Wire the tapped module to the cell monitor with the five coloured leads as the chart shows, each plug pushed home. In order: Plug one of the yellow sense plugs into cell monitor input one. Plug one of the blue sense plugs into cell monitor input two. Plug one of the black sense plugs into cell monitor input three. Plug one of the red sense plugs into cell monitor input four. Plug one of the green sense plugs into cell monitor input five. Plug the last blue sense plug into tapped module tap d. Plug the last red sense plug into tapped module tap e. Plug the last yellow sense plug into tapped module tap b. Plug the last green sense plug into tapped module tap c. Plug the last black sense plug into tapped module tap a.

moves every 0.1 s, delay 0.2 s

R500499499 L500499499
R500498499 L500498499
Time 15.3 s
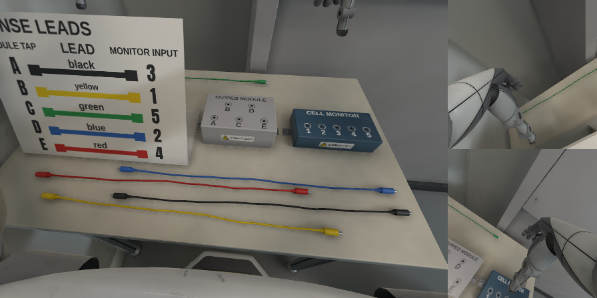C554 R545535351500600500509500600104t509490633i525612635m507613635r489613631e621515303 L434534376500600500491500400104t509510633i525388635m506387635r489387631e379548320 E505554

R501495499e500497501 L501495498e501496501
R501491499e500493501 L501490498e501492501
R500487498e500488501 L500486498e501488501
R500483498e500484501 L500482499e501484501
R500478499e500481501 L500479499e501480501
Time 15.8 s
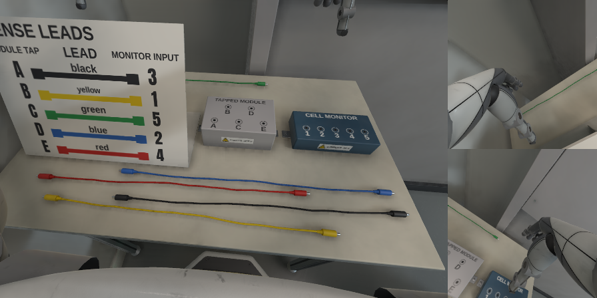C554 R545535351500600500509500600104t509490633i525612635m507613635r489613631e621516303 L434534376500600500491500400104t509510633i525388635m506387635r489387631e379548320 E505554

R501476499e499479501 L501476498e501478501
R500473498e499477501 L501472498e502475502
R500472498e498477501 L500471499e502475502
R501477499e499481501 L500477499e502480501
R501480499e500482501 L500481499e501482501
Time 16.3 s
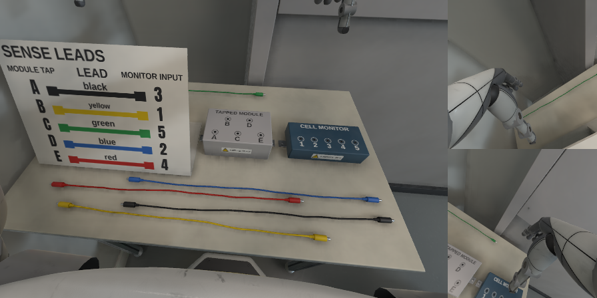C554 R545533351500600500509500600104t509490633i525612635m507613635r489613631e621516303 L434533376500600500491500400104t509510633i525388635m506387635r489387631e380548320 E505554

R500480499e500481501 L501480499e501481501
R500479499e500480501 L501478499e501480501
R500478498e500480501 L500477498e501479501
R501477498e500480501 L500477498e501479501
R501477498e499480501 L501477498e501479501
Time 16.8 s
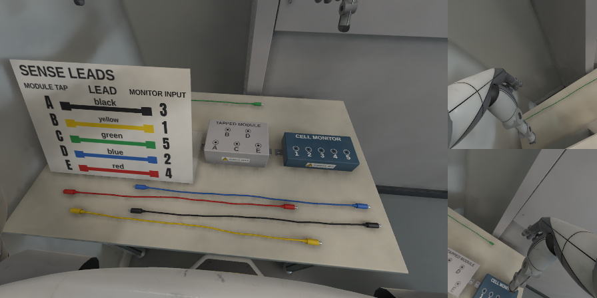C554 R545533351500600500509500600104t509490633i525612635m507613635r489613631e621515303 L434533376500600500491500400104t509510633i525388635m506387635r489387631e380548320 E505554

R500479499e499481501 L501478499e501480501
R500480499e499482501 L500480499e501482501
R500482499e500483501 L500482499e501484501
R500480498e500482501 L500480498e501482501
R501480498e500482501 L501480498e501481501
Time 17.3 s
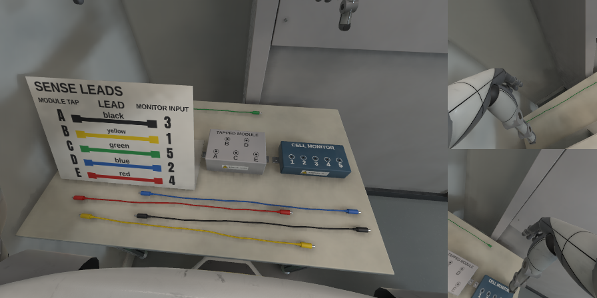C554 R545532351500600500509500600104t509490633i525612635m507613635r489613631e621515303 L434532376500600500491500400104t509510633i525388635m506387635r489387631e380547320 E505554

R501479498e500481501 L501479498e501480501
R501479499e500481501 L501478499e501480501
R500479499e499481501 L500478499e501480501
R500481499e499483501 L500480499e501482501
R500481499e499484501 L500481498e502483501
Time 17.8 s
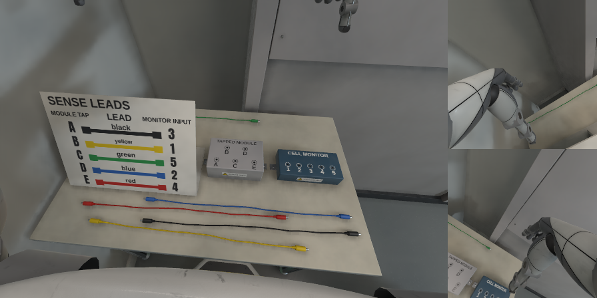C554 R545533351500600500509500600104t509490633i525612635m507613635r489613631e621515303 L434533376500600500491500400104t509510633i525388635m506387635r489387631e380548320 E505554

R500482498e500485501 L501482498e502485501
R501482498e500484501 L501482498e501484501
R501482498e500483501 L500482499e501483501
R500480498e500482501 L500480499e501482501
R500480499e499483502 L501480498e501482501
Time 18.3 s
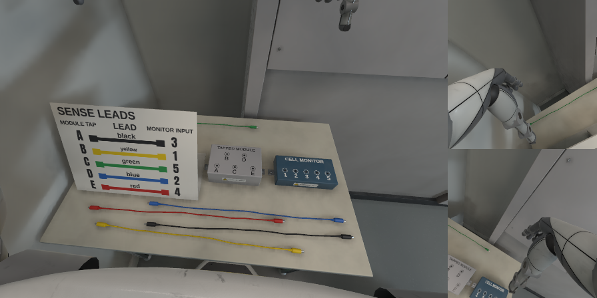C554 R545533351500600500509500600104t509490633i525612635m507613635r489613631e621515303 L434532376500600500491500400104t509510633i525388635m506387635r489387631e380547320 E505554

R500481499e500483502 L501481498e501482501
R501483499e501483501 L500483498e500483500
R501487498e501486501 L500486498e500487500
R500492498e500492501 L501491498e501492501
R500495499 L501496499
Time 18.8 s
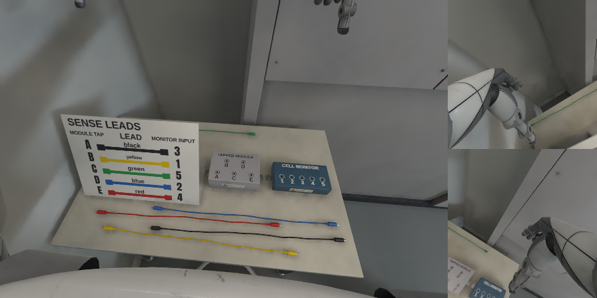C554 R545534351500600500509500600104t509490633i525612635m507613635r489613631e621516303 L434534376500600500491500400104t509510633i525388635m506387635r489387631e379548319 E505554

hold
L500498499
hold
hold
hold
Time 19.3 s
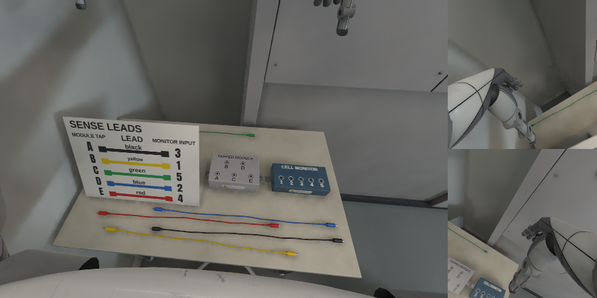C554 R545534351500600500509500600104t509490633i525612635m507613635r489613631e621515303 L434534376500600500491500400104t509510633i525388635m506387635r489387631e379548319 E505554

R501499498 B497499495
B491498485
B484497474
B476496462
B470495452
